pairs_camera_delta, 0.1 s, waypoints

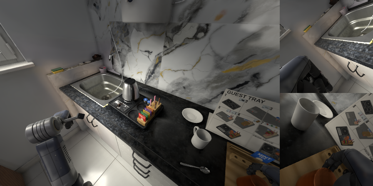R 487 371 406, 1 80 60, 13 -60 79, 57, tips 15 7 125, 24 79 126, 6 79 125, -10 41 66, -21 39 59. L -382 170 550, -12 64 76, 48 71 -52, 0, tips 21 -44 80, 17 -48 125, 6 -44 74, -10 -40 66, -22 -39 60. Base. Camera 1474, 0 -80 -60

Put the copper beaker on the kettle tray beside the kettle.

R: position x=+0 y=-4 z=-3 rotation rx=+0.2 ry=+0.2 rz=+0.8 grip=-18 thumb thumb_x=+1 thumb_y=+20 thumb_z=-2 index index_x=-1 index_y=-7 index_z=-1 middle middle_x=+0 middle_y=-9 middle_z=-2 ring ring_x=+0 ring_y=+0 ring_z=-3 little little_x=+1 little_y=+0 little_z=-2 | L: position x=-1 y=+0 z=+0 rotation rx=+0.2 ry=-0.2 rz=+0.0 thumb thumb_x=+1 thumb_y=+0 thumb_z=+0 index index_x=+0 index_y=+0 index_z=+0 middle middle_x=+0 middle_y=+0 middle_z=+0 ring ring_x=+0 ring_y=+0 ring_z=+0 little little_x=+0 little_y=+0 little_z=+0 | base forward=+0 left=+0 turn_left=+0.0
